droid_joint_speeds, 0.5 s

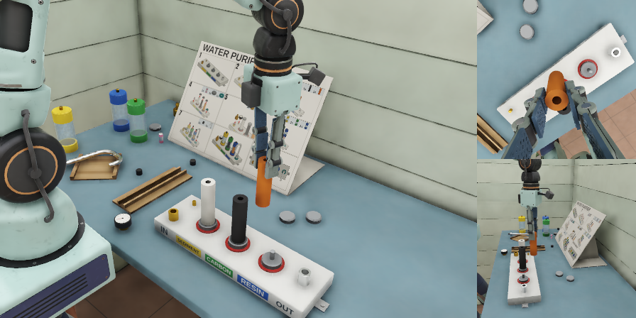R joints 0 11 -28 114 6 56 -12, 399 -177 1058, 2 -1 -100, -34 -94 0, 28. Torso joints 377. Base. Camera -151 -564 1471, 66 54 -52, 66 -75 4

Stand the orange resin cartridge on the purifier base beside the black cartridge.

[0.30, 0.11, -0.08, 0.12, 0.11, -0.19, -0.52, 0.84, 0.000, 0.000, 0.000, 0.000]
